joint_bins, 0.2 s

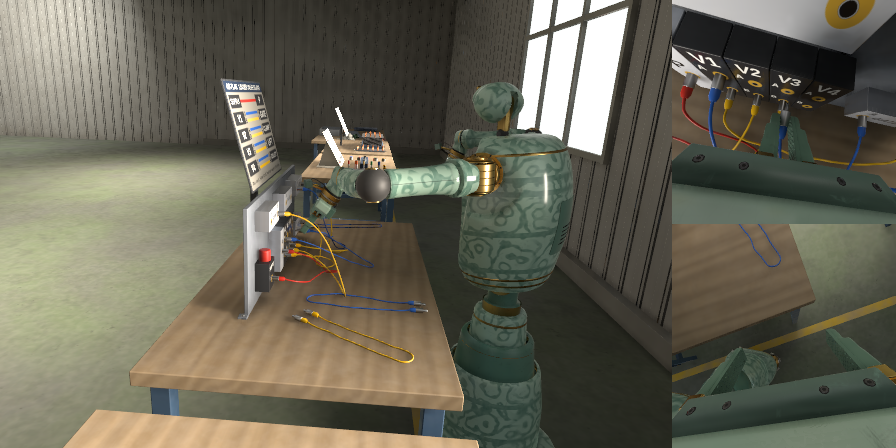R joints 8 99 5 138 112 -78 50, 387 -324 1068, 38 15 -91, 38 -93 1, 110. L joints 93 58 -94 105 78 -92 111, 572 363 988, 50 29 -82, 50 -87 0, 13. Torso joints 332. Base. Camera -351 1580 1429, 53 -81 -27, -83 -56 4

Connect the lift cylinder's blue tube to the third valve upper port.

128 128 128 128 128 128 128 255 127 127 130 119 127 134 119 0 128 128 128 128
